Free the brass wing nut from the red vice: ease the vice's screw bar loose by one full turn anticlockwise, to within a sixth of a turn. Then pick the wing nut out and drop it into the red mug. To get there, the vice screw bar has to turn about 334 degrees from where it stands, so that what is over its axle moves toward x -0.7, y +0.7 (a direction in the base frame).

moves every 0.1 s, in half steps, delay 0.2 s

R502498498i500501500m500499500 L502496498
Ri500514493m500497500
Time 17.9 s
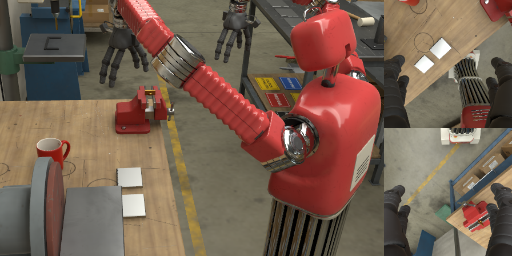C531 R544663654500600500441500419126t518426647i518574647m482574647r482426647e621619680 L458657584500600500559500580126t518574647i518426647m482426647r482574647e498615515

Ri500516492m500483505
Ri500515492m500483505
Ri500515490m500483504 L502498500
Ri500514490m500483503
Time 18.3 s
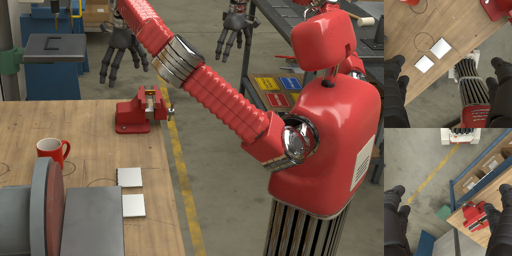C531 R544663654500600500441500419126t518426647i518587641m482565649r482426647e621619680 L458657584500600500559500580126t518574647i518426647m482426647r482574647e498615515

Ri500511491m500483502
Rm500483501
Rm500483500
Rm500483499
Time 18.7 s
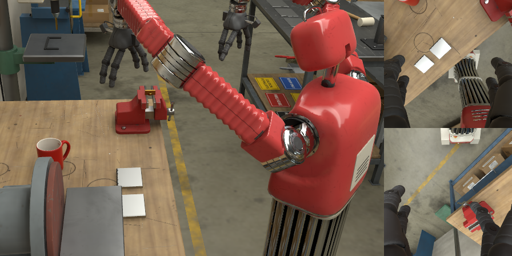C531 R544663654500600500441500419126t518426647i518602629m482541653r482426647e621619680 L458657584500600500559500580126t518574647i518426647m482426647r482574647e498615515

Rm500483498
Rm500484497
Rm500484496
Rm500484495
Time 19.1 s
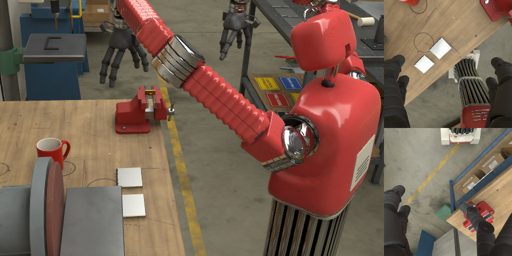C531 R544663654500600500441500419126t518426647i518603628m482521651r482426647e621619680 L458657584500600500559500580126t518574647i518426647m482426647r482574647e498615515

Rm500485495
R502496500m500486494
R502494498m500490495
R504494498m500493495
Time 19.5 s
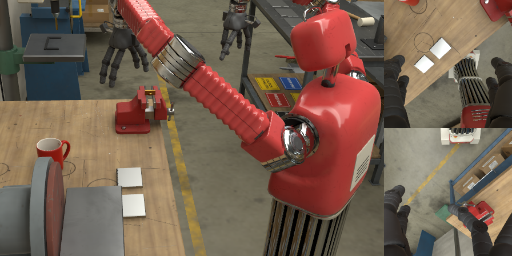C531 R544663654500600500441500419126t518426647i518603628m482505646r482426647e621619680 L458657584500600500559500580126t518574647i518426647m482426647r482574647e498615515

Rm500495496
Rm500496496
Rm500496496
R500502500500502502500m500497496 L502500504500498500500t500498500i500502500m500502500r500498500
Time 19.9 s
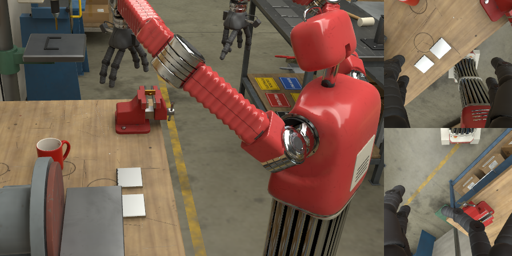C531 R545662654500600500441500419126t518426647i518603628m482495640r482426647e621619680 L458657584500600500559500580126t518574647i518426647m482426647r482574647e498615515

R492522508496506508500m500497496 L506510522502492500500t500494500i500506500m500506500r500494500
R484548518492512514500m500497496 L514524548504484502500t500491500i500509500m500509500r500491500
R478570530486520520500m500498496 L521538574508476502500t500490500i500510500m500510500r500490500
R472584534484524524500m500498496e534554540 L525546592508472502500t500491500i500510500m500510500r500490500
R472588534484524528500m500498496e538556538 L525548596510470502500t500493500i500510500m500510500r500490500
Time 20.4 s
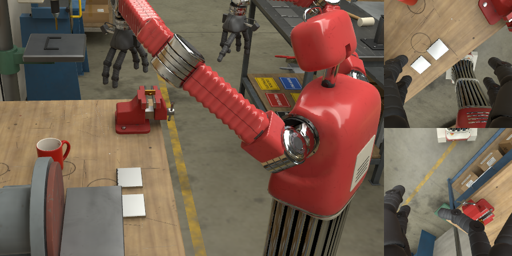C531 R543667655495600497438495422126t518426647i518603628m482491635r482426647e622622682 L459660589499600501555499584120t518568647i518432647m482432647r482568647e497616518

R470590532484524528500m500498496e538558536 L527550600510468502500t500494500i500510500m500510500r500490500
R472590532484524528500m500498496e536560532 L527550598510468502500t500495500i500511500m500511500r500489500
R470592534484524528500m500498495 L527550600510468502500t500494500i500511500m500511500r500489500
R470592536484526528500 L525552600512468502500t500493500i500511500m500511500r500489500
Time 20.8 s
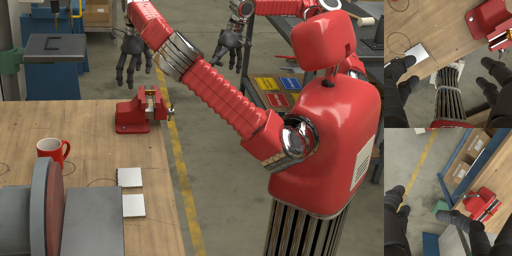C531 R535687663474596488427473437126t518426647i518603628m482488629r482426647e631636691 L464671611497600507533494594094t518556647i518446647m482446647r482554647e498619533

R470588534484524528500 L525548598512468502500t500492500i500511500m500511500r500489500
R472590532484524528500e524558518 L527550596510468502500t500492500i500512500m500512500r500488500e511536572
R472592532484524528500e518554514 L527548596510468502500t500492500i500512500m500512500r500488500
R470592534484526528500 L525550598510468502500t500491500i500512500m500512500r500488500
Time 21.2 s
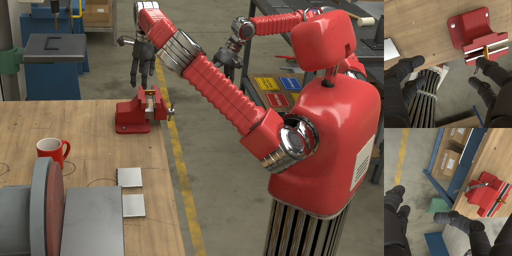C531 R529704669457589484425454452126t518426647i518603628m482486625r482426647e635646695 L468681629494599513514488598075t518549647i518458647m482458647r482542647e500623545

R468592534484526528500 L523546594510470502500t500491500i500512500m500512500r500488500
R468592532484526530500 L521538574508476502500t500491500i500512500m500512500r500488500
R470588532484524528500 L515524550506484502500t500490500i500506500m500506500r500494500
R474580528486522524500 L508510524504492502500t500489500i500506500m500506500r500494500
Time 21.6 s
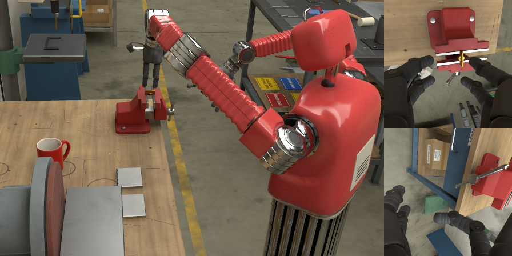C531 R521726677436575484430434474126t518426647i518603628m482486625r482426647e637661698 L473693652490598517490482598046t518536647i518474647m482474647r482526647e506633565

R478566524488518520500 Lt500489500
R488534512494510512500e492532500 Lt500495500i500502500m500501500r500498500
Re498510500 Lt500492498i500512496m500512496r500488496
R500496500 Lt500498500i500501500m500501500r500499500
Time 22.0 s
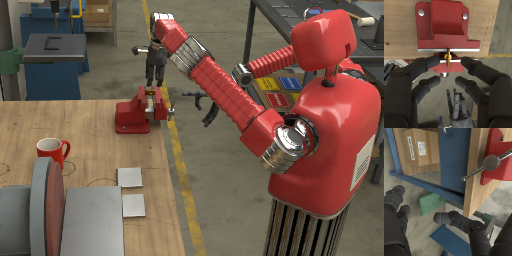C531 R516741682423562487438422490126t518426647i518603628m482486625r482426647e636671699 L475696657488597519485479597026t518523647i518481647m482481647r482519647e507635567

Lt500498499i500502499m500502499r500498499
Lt500499500i500495501m500495501r500505501
hold
L502494498t500499501
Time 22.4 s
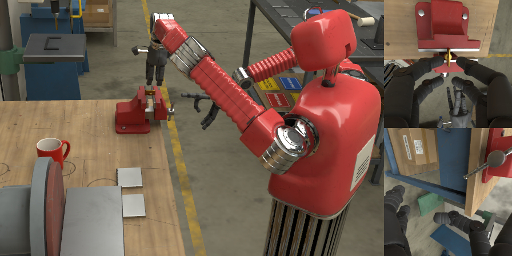C531 R515741682422562487439421490126t518426647i518603628m482486625r482426647e635671699 L475695657488597519485479597019t518520646i518485646m482485646r482515646e507635567

L502494498
hold
hold
R498496496 L502496498
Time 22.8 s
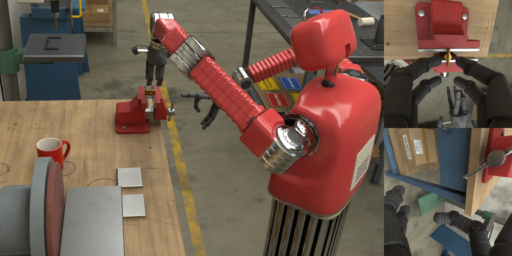C531 R515741682422562488439421490126t518426647i518603628m482486625r482426647e635671699 L474695657488597519485479597020t518518647i518482646m482482646r482518646e507635567

R482494484
R464490470
R450486455
R449488445
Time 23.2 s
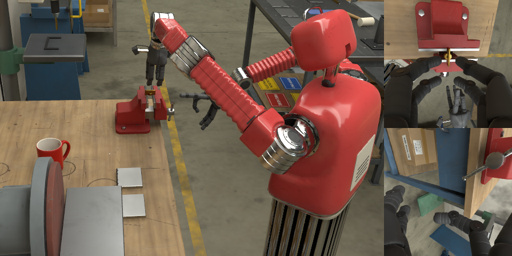C531 R512741680422562487439421490126t518426647i518603628m482486625r482426647e632672699 L475695656488597519485479597020t518518647i518482646m482482646r482518646e507635567

R465494434
R485504426
R501520426
R507538438
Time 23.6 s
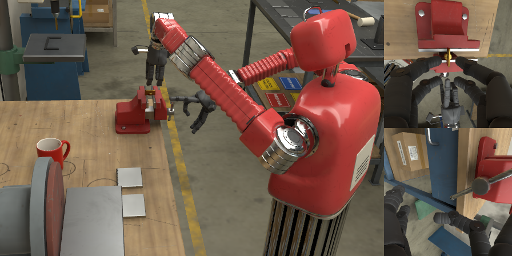C531 R504741667423562487439422490126t518426647i518603628m482486625r482426647e624678698 L475695656488597519485479597020t518518647i518482646m482482646r482518646e507634567

R509560446e490558490
R508572460502498502500i500495505e492558488
R506578484i500491509
R502578508i500488511
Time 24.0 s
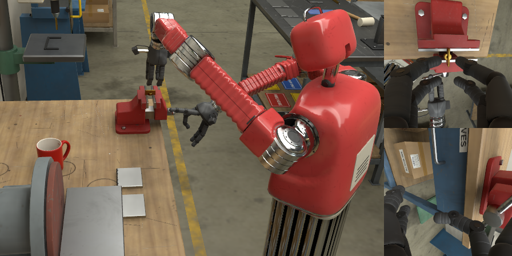C531 R505751657422561488439421492126t518426647i518609623m482486625r482426647e623690696 L475695656488597519485479597020t518518647i518482646m482482646r482518646e507635567

R500574532i500487512
R497566554
R495548572i500487512
R493528582i500487511
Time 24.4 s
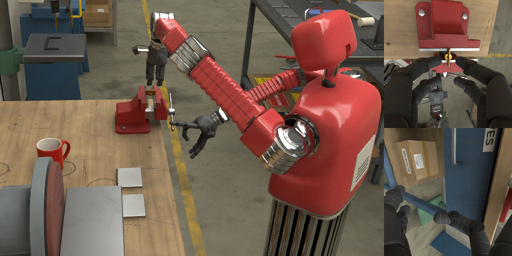C531 R505763660421560487441420491126t518426647i518607625m482486625r482426647e623696694 L475695656488597519485479597020t518518647i518482646m482482646r482518646e507635567

R491502584500502496500i500489510
R491478582i500495504
R491452572i500501498
R495434562i500505495
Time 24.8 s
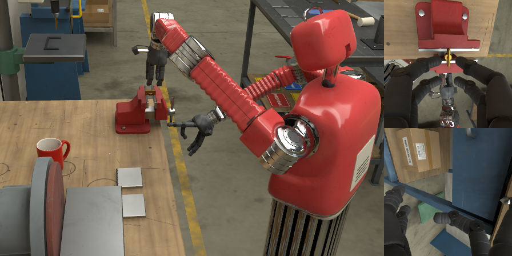C531 R503768674422561487440421489126t518426647i518597634m482486625r482426647e619691695 L475695656488597519485479597020t518518647i518482646m482482646r482518646e507635567

R498420540i500506496
R500412520i500506496
R504410490i500506496
R506414468i500507495
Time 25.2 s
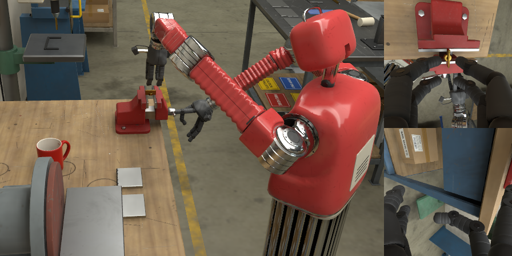C531 R502754684423562488439422490126t518426647i518589640m482486625r482426647e614668696 L474695657488597519485479597020t518518647i518482646m482482646r482518646e507635567

R507428446i500508494
R511442434i500506496e532506508
R519462436i500506496
R531476450
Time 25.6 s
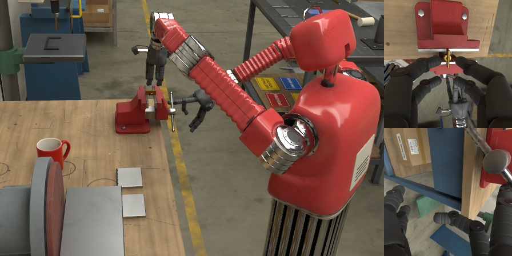C531 R503743679423563489438422492126t518426647i518585643m482486625r482426647e618663696 L474695657488597519485480597020t518518647i518482646m482482646r482518646e507635567

R556488475i500506496
R570494497i500506496
R552496507i500506496
Ri500506496
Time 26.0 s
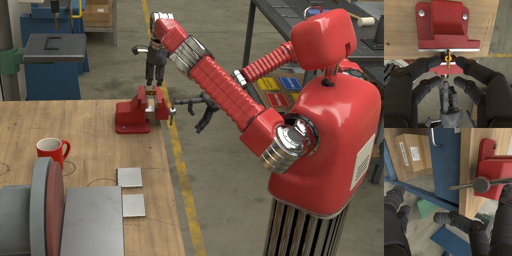C531 R513739671422562488439421491126t518426647i518589640m482486625r482426647e630666698 L475695656488597519485479597020t518518647i518482646m482482646r482518646e507634567

Ri500506496
Ri500505496 L500498498
R506496500i500505495 L502498498t500497500i500501501m500501501r500499501
R520496502i500505495 L500510502t500497499i500501500m500501500r500499500
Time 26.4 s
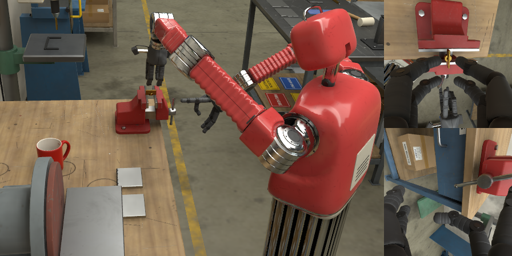C531 R515739672422562488439421491126t518426647i518596635m482486625r482426647e632666699 L474695656488597519485479597020t518518647i518482646m482482646r482518646e507634567

R536498504i500505495 L496526506t500492497i500510497m500510497r500490497
R556498509 L494542510t500499500i500502500m500502500r500498500
R570498511 L494546510t500496499i500506498m500506498r500494498
R568496509 L494540508502498500500t500503501i500497501m500497501r500503501
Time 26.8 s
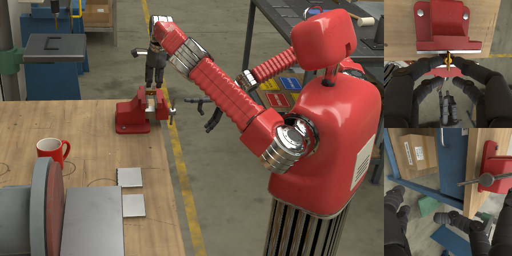C531 R520739672422562488439421490126t518426647i518596635m482486625r482426647e636666699 L474699657488597519485479597010t518513645i518487645m482487645r482513645e507636568

R552498505i500506495 L496528506i500497501
R530498504 L496516502t500503501
R512496500 Lr500502501
Ri500505496 Lm500499501
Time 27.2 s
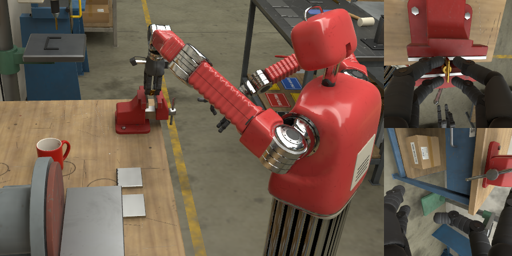C531 R532739674422561488439421491126t518426647i518599633m482486625r482426647e649666698 L473707659488597519484479596014t518515646i518485646m482485646r482514646e506641570

L502496498
R500498500 Lt500499500i500501500m500500501r500499500
Lt500495500i500504500m500504500r500495500
Ri500502498 Lm500505500
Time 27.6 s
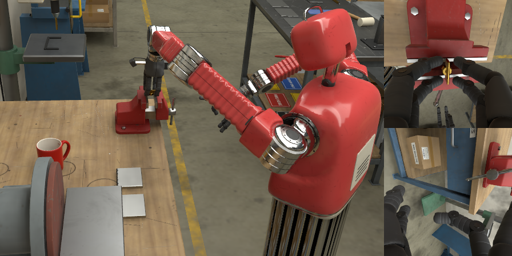C531 R533739675422562488439421490126t518426647i518603629m482486625r482426647e650666698 L472707659488597519484479596015t518515646i518485646m482485647r482516646e506642570

Lt500495500i500505500m500505500r500495500
Lt500495500i500505500m500505500r500495500
Lt500495500i500505500m500505500r500495500
Lt500495500i500505500m500506500r500495500
